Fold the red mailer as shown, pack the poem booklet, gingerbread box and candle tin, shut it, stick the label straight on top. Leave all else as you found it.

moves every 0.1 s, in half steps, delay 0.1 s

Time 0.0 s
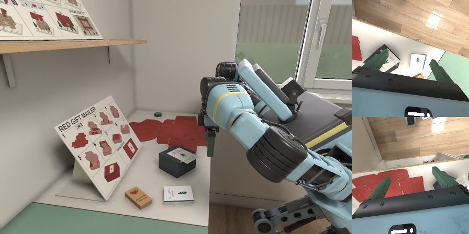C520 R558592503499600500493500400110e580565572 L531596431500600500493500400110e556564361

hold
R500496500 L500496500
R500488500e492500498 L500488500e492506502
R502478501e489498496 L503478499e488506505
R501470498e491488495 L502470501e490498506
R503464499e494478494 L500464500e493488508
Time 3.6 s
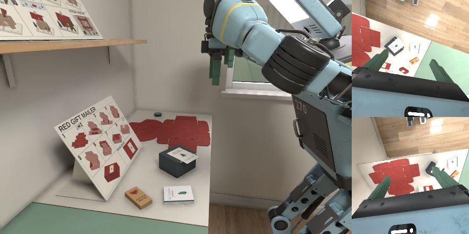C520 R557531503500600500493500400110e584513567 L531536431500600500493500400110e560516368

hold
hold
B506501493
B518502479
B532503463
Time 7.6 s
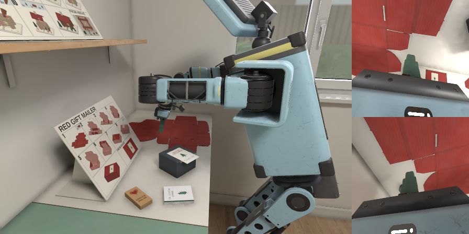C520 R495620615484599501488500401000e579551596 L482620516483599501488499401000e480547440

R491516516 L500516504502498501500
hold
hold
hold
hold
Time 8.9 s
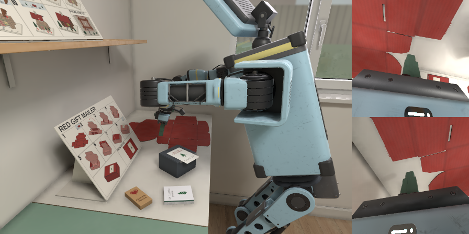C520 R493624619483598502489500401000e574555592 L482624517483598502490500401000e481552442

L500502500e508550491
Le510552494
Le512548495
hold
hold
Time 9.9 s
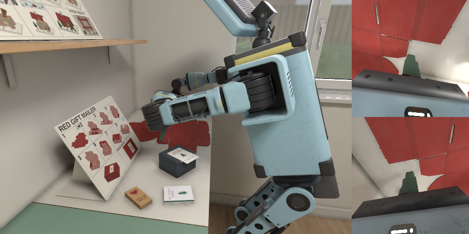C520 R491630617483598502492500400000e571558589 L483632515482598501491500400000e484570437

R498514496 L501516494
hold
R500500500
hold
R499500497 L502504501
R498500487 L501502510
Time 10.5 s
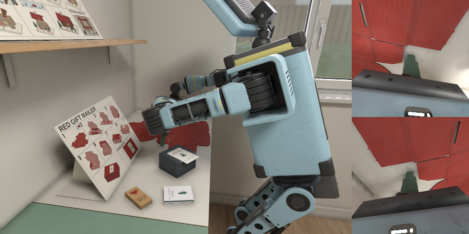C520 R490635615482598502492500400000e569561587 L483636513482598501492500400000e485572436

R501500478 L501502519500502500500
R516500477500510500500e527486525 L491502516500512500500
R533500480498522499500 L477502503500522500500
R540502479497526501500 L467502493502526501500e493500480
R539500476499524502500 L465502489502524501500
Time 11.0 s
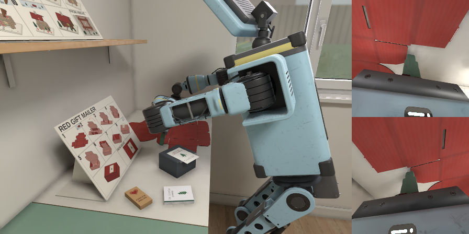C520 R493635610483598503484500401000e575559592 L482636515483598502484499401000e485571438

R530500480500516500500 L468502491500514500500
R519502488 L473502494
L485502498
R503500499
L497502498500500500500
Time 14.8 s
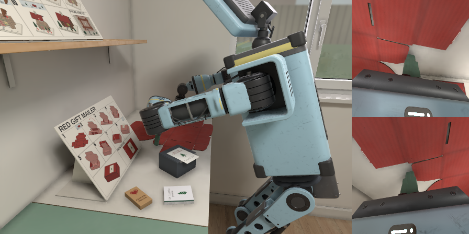C520 R500634607483598500474495404000e583558597 L476635514484598508474504403000e483571432

R492468474459500511500 L510466522541500489500
R490468469460500509500 L511466529541500489500
R490472466467500509500 L512468535533502491500
R488478461475498507500 L513474538525502493500
R487482458486500504500 L512482546514502496500
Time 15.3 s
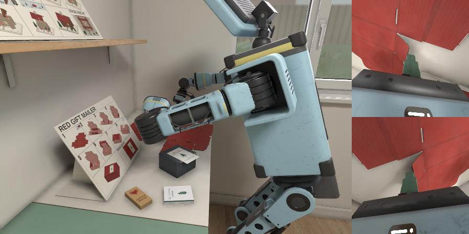C520 R499625602474592470475463410000e586559598 L478626518492592539476536410000e482573419

R485484450497500501500e501488503 L514484552504500498500
R486494444511500497500e495482501 L515492557490500501500
R485506443519500495500e486482496 L515504557478500506500
R484518440525500493500 L516518560473500507500
R486532441527500493500 L515532557472500509500
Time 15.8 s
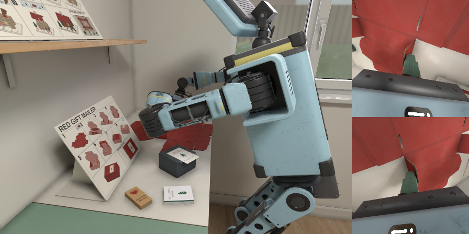C520 R495623589474592472475466409000e585557598 L482623532492593537475534409000e484571434

R487546451530500492500 L512546546472500509500
R491548467527500493500 L508548530473500507500
R499506497516500496500 L499506502484500504500
R507458527 L493458473494500503500
R513444554 L486446448
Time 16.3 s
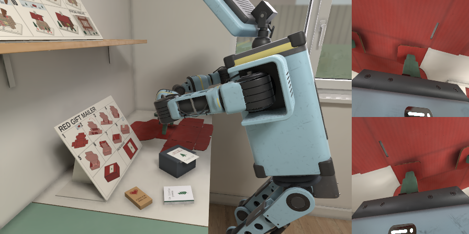C520 R492631579481598494474489404000e577556594 L484631542486598515474511404000e493569456

R523464564500498500522e527478521 L488464433500500500522
R541482565e543482525 L502482425
R556494558500500500540 L523494421498500499536
R568504553501500498529 L534504421
R572510551501500498537 L537512420498500499531e486520429
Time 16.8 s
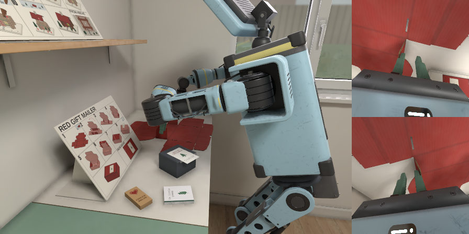C520 R501622595480598495474489404029e588551600 L484622524485598514474510404035e483566439

R571516548 L536520422
R569526545500500500531 L539528425498500499530
R562540536503500499500 L539540437
R557550526503500499530e540508507 L536552449498500499530
R539544513 L525546468
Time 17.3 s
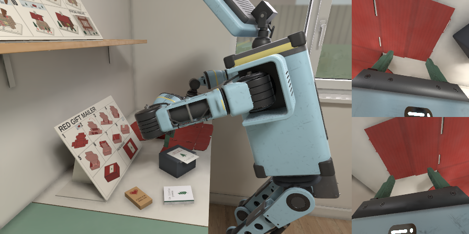C520 R519628607481598496474491404088e604552605 L494629504485598514474509404087e481571422

R519528504 L515530486
R507516500 L506514497
L502506501
hold
hold
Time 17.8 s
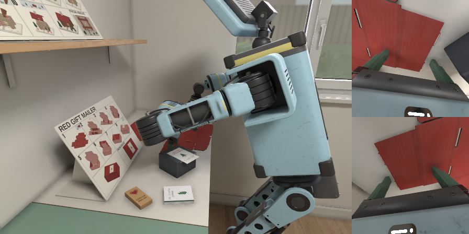C520 R525634608481598497474492404110e608553605 L497635500485598513473509404110e482574419

R505504484 L513504514
R507504472 L523504527501498498500
R504502472 L522502529
R500500484496500500500 L512498519
R496488486490500501500 L505486515511500497500
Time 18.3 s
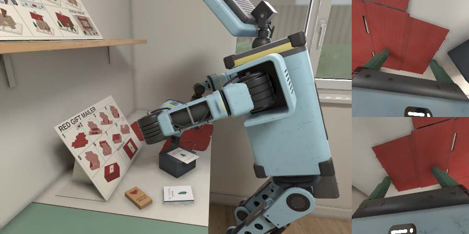C520 R526635606481598498474493404110e609553605 L500635502484598510474506404110e483575424

R495474485482500503500 L504472514519500495500
R493460484474500506500 L504456516527500493500
R492452482467500509500 L506446517533500491500
R489444475464498509500 L507442525537500492500
R490446469465498508500 L506444529537500492500
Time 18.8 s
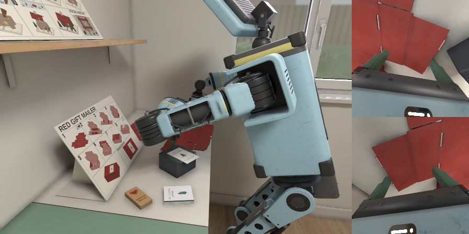C520 R526627605478596484474479406110e612552606 L501628503488596524475520405110e482573417

R488456465470500508500 L509452536530502492500
R486468460475500507500 L511464541524502495500
R485480450e497494501 L514476552516500496500
R482490436 L514488564509500496500
R479506425501498498500 L517504575498500499500
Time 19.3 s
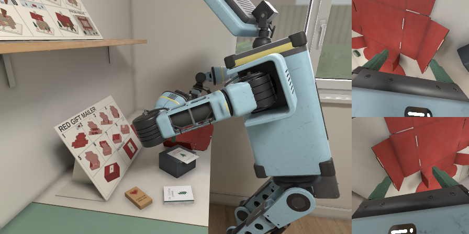C520 R524614598473591467476461411110e614550606 L502615510492590542476539411110e481572414

R479522421509498496500 L518522580489500503500
R478540422514498496500 L518540577485500503500
R480552431516498496500 L515554569480500502500
R485564443520498493500e450514490 L513568558476500505500
R486550453523498497500e449504489 L510548547480500507500
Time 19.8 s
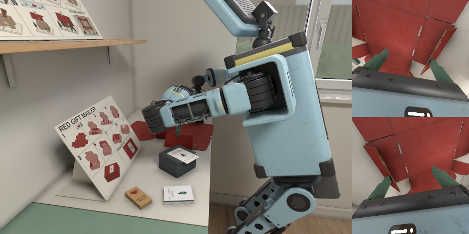C520 R519619580478595480475474407110e606550605 L507620528490595528475525406110e485571440

R497514485515500497500 L505512512486500504500
R506476522 L495476476
R513460558 L485460445
R522466573500500500460 L486466425500500500460
R535452564503500499460 L501452427497500501460
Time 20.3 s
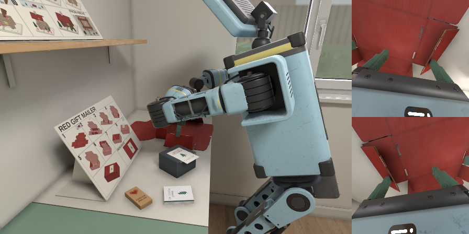C520 R519620581480598491474486404110e603548605 L507621528487597518474514404110e487569445

R552438546505500499460 L526438434495500501460
R579450532507500500460 L553448436492500502460
R597476524508500498460 L574476432492500502460
R605504519506500497460 L583504433492500502460
R597524517506500497460 L580526438490500501460e506500510
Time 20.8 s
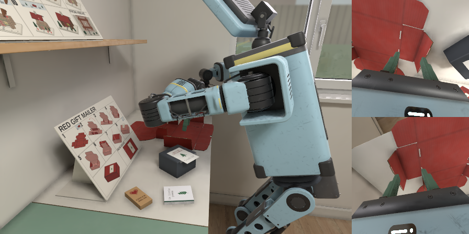C520 R536609593481598496474491404050e623544607 L516610509485598514474510404048e482565437

R576558512506500497464 L563558451490500501466e509510512
R552584507506498497500 L542584467490500501500e514532508
R529604503506498497500 L522604483491500499500
R509600501508500498500 L506600494493500500500
R501574498e475514504 L501574498
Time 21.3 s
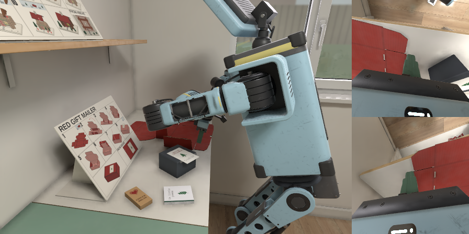C520 R554626596483599502475498403000e636547605 L530626498483598506474502403000e485572438

R500540500 L500542500
R499514502 L500516500
hold
hold
hold
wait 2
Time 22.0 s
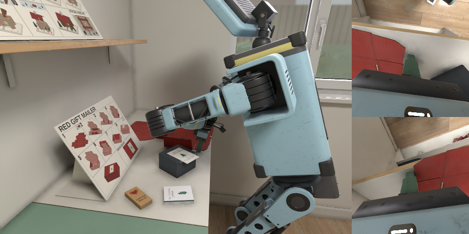C520 R554636596483599505474500403000e632549605 L530636498483598505474500403000e487576438

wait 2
R502504492 L502506508
R503504488 L505506519
R501502487 L505504524
R500500488497502501500 L502502520
R498494492492502502500 L503496515510500499500
R498486492482500503500 L503486515519500495500
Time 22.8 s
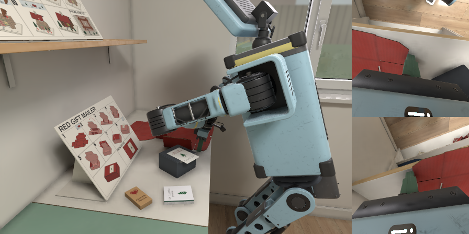C520 R554636594484599505474501404000e632549605 L530636499483598503474498403000e488576440

R496474486470498508500 L503474515530500492500
R495468481463498511500 L503466518538502490500
R492466474461500512500 L507464525543502490500
R489466471459500511500 L508464530541500489500
R490470466465500508500 L510468534536500491500
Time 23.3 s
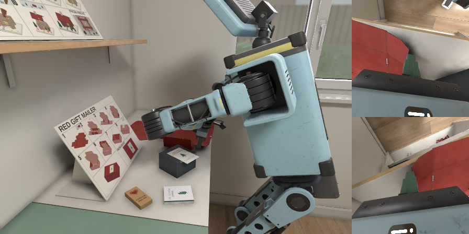C520 R554629593477596482474476406000e638547604 L531630501489596527474524406000e484576430

R488476461475500507500 L510472538526500492500
R487480458486500504500 L512478544514500496500
R487484451496500502500 L512484551503500499500
R486494444508500498500 L514496556491500504500
R485506443520500493500 L513506558480500507500
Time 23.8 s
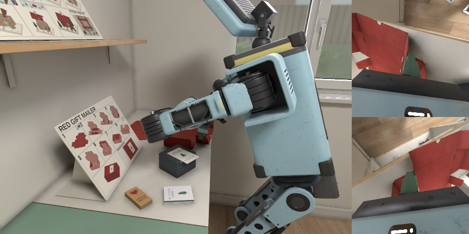C520 R551623582472590465476458412000e639547604 L534624512494590544476541412000e485577430

R484518440527498493500e444502509 L516518560473500507500
R486530441530498492500e432508509 L515530557471500506500
R489544452529500494500 L512544546471500506500
R493548468525500493500 L507548532473500507500
R499506497516500496500 L501506503484500504500
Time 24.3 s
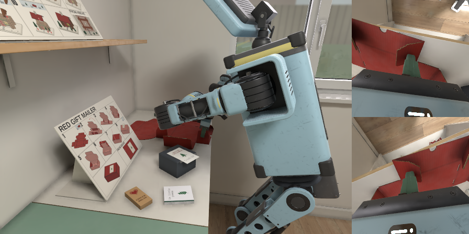C520 R547629568479597487475482405000e624550606 L537630527488597522474518405000e495575455

R506458526 L494458474
R512446551 L486446448
R514458564499500497510 L485460438501500503515
R491452564496500491500 L488468454505498512500
R461440556495498485513 L492468474510496519527
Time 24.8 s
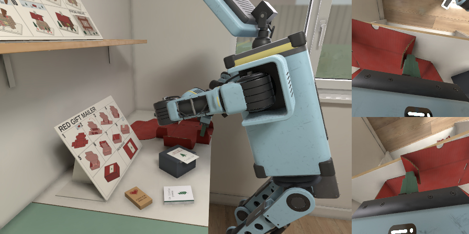C520 R549623575481598495474490404005e628547606 L535624519485598515474510404003e492571453

R430452541492498482500e419478504 L494466487511496525500
R409476526493498480509 L492468493510496527516e500464523
R398496517493496480500 L487476506510496527500e504452533
R396504516493496480509 L486488517511498525500e508452535
R399508515494498483500 L491496516507498516500e507470525
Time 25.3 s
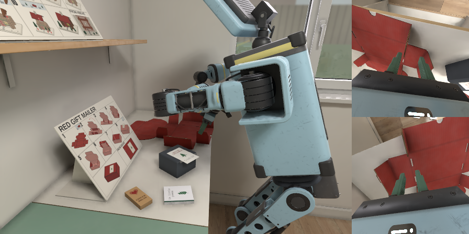C520 R530613585497599487474487404027e607543606 L533616515464590523474514404045e491562457

R401508515494498483509
R415506511495498485500
R428504509497500489500
R436504511497500489500
R451504509498498492500
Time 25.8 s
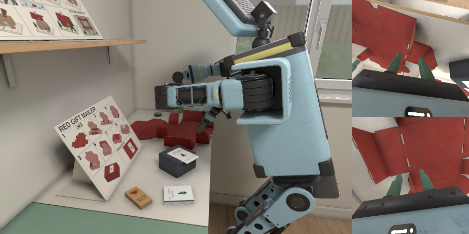C520 R506614588513597481474484405045e576547594 L532615517457587526474515405045e492559460

R476502505
R495502504
hold
hold
hold
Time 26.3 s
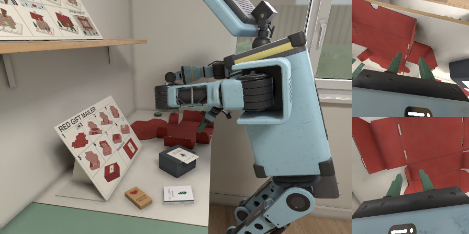C520 R500615589516596479474484405045e566549587 L532615517457587526474515405045e492559460

hold
hold
R501528510500500500495 L503528506500500500495
R503552518500500500460 L506552510500500500460
R504544514501500498460 L505542507500500500460
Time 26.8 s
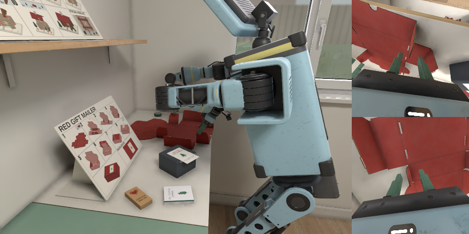C520 R500619590517596479474484405038e566550587 L532619518457587525474515405033e492560460

R499514506502500501469
hold
R501500498500500500500
L501502498
R501502503502500501500 L498502499499500497500
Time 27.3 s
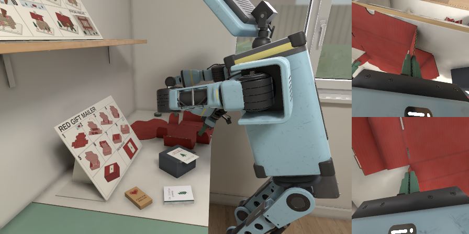C520 R500622591516596479474484405002e565553586 L533622519457587526474516405002e494562461

R506502501505500512500 L493502500496500486500
R512504500508500526500e567482555 L487504502492500474500
R517504498509500533500e587480562 L485504503490500466500
R521504496509500536500e591486555 L482506503489500463500
R524506495511498537500 L479508504488500461500
